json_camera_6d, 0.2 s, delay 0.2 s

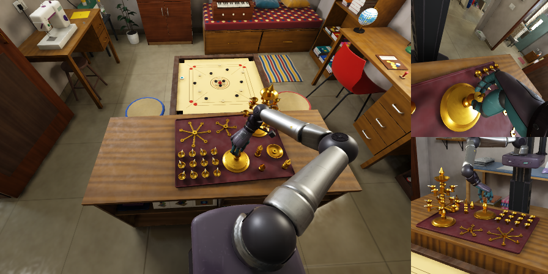R 175 76 952, -1 60 80, -79 48 -37, 20, tips 18 30 124, 23 64 125, 6 66 125, -10 43 56, -22 42 51. Base. Head -6 54. Camera 1712, 0 -58 -81
{"arm": {"position": [0.175, 0.076, 0.952], "rotation": [0.612, 0.634, -0.474, -0.791, 0.484, -0.374], "gripper": 0.020, "thumb": [0.018, 0.030, 0.124], "index": [0.023, 0.064, 0.125], "middle": [0.006, 0.066, 0.125], "ring": [-0.010, 0.043, 0.056], "little": [-0.022, 0.042, 0.051]}, "base": [0.000, 0.000, 0.000], "head": [-0.099, 0.951]}

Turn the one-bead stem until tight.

{"arm": {"position": [0.173, 0.074, 0.954], "rotation": [0.780, 0.510, -0.361, -0.625, 0.636, -0.453], "gripper": 0.029, "thumb": [0.018, 0.025, 0.124], "index": [0.023, 0.069, 0.125], "middle": [0.006, 0.071, 0.125], "ring": [-0.010, 0.043, 0.056], "little": [-0.021, 0.042, 0.051]}, "base": [0.000, 0.000, 0.000], "head": [-0.099, 0.950]}
